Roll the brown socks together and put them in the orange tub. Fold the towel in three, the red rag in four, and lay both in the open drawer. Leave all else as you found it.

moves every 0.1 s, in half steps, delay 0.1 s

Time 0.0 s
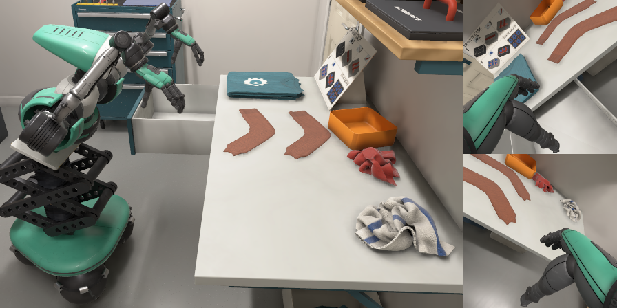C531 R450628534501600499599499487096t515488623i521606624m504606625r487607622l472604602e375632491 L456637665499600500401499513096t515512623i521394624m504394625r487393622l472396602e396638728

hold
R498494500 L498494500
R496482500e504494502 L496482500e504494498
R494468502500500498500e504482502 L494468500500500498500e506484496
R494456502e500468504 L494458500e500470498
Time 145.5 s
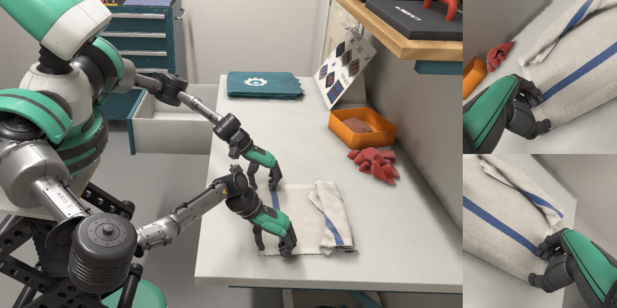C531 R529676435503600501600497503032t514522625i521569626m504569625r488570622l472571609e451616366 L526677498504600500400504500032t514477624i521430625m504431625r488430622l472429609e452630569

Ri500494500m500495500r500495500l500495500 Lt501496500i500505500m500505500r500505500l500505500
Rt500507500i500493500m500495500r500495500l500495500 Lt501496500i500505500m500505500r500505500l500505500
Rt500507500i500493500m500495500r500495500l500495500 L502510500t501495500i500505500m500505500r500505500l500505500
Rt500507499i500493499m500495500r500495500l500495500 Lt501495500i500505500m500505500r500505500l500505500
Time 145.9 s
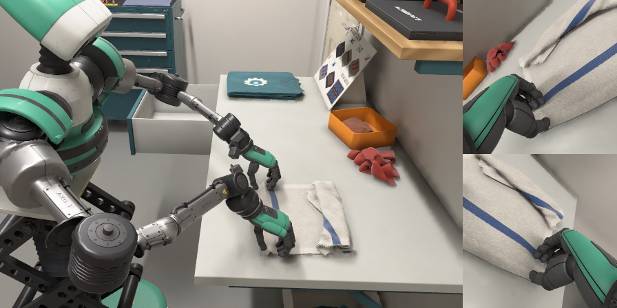C531 R529676435503600501600497504021t515527625i521563626m504564625r488564622l472565609e451616366 L526677498504600500400504500023t514474624i521436625m504437625r488436622l472435609e452630569

Rt500508499i500492499m500495500r500495500l500495500 Lt501495500i500505500m500505500r500505500l500505500
Rt500503499i500492499m500494500r500495500l501495500 Lt501495500i500506500m500505500r500505500l500505500
Rm500494499r500495500l501495500 Lt501495500i500506500m500505500r500506500l500505500
Ri500498499m500494499r500495500l500495500 Lt501495500i500506500m500505500r500506500l500505500
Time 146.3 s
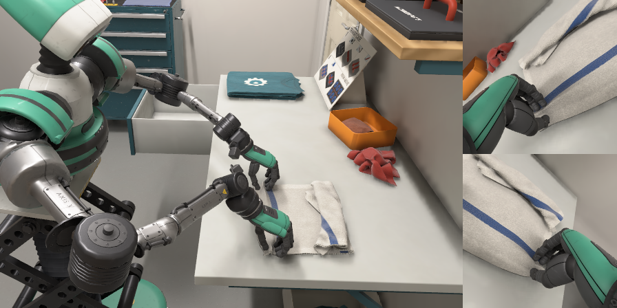C531 R529676435503600501600497504013t515531625i521558626m504559626r488558622l472560609e451616365 L526677498504600500400504500014t514470624i521441626m504442625r488442622l472440609e453630569

Rm500495500r500494500l500495500 Lt500495500i500506500m500505500r500506500l500505500
Rr500494500l500495500 Lt500494500i500507499m500505500r500506500l500505500
Rm500495500r500494500l500495500 L500510502t500498499i500508498m500506499r500505500l500505500
Rm500494500l500496500 Lm500507499l501504500
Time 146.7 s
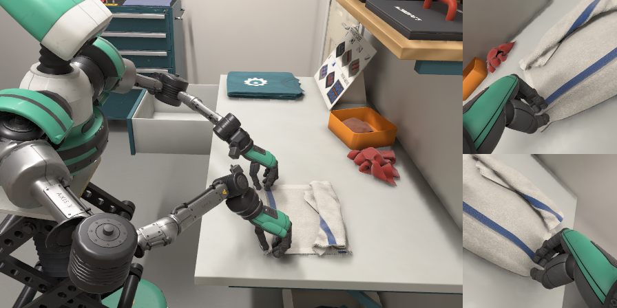C531 R529676435504600501600496504007t515532624i521555625m504552626r488551622l472553609e451616365 L527677497504600500400504500006t515468625i521447626m504447626r487450622l472447609e453630569

Rt500510498i499496499m500498499r500499500l500498500 Lt501487497i499507498m500504498
R500504500t502527490i499487495m500494496r500499499e502492500 L500506502500502502500t503470489i498514494m500507496
R500480500498494502500t505541479i498479490m501490493 L502482500500508502500t506456478i497521489m501510493
R502452500498488502500t506542476i498477488m501488493 L506452498500514504500t507454474i497525487m501513492
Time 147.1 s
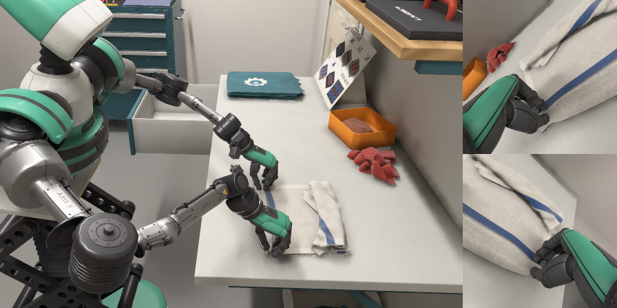C531 R529676435504600501600496504004t515533624i521554625m504550626r488548622l472549609e451616365 L527677497504600500400504500003t515468625i521450625m504449626r487453622l473451609e453630569

R502430500500484502500 L510430494500518504500
R500426498500482502500m499487493 L510424494500520504500
R500426500500482504500t506541477 L508424494500520502500m497512493
R502434500500484504500i498476488m500486493 L508430496500518502500
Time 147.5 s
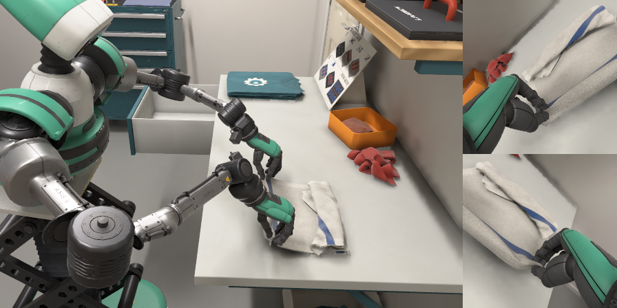C531 R529665434502600500599498514001t515537623i521554625m505551625r488547621l472549609e451610363 L528665496501600500401501512000t516464624i521449626m509449625r487453622l473451609e454625570

R502458500 L506456498500512502500
Ri498475488
Rt505541476m500485492 L500498500
hold
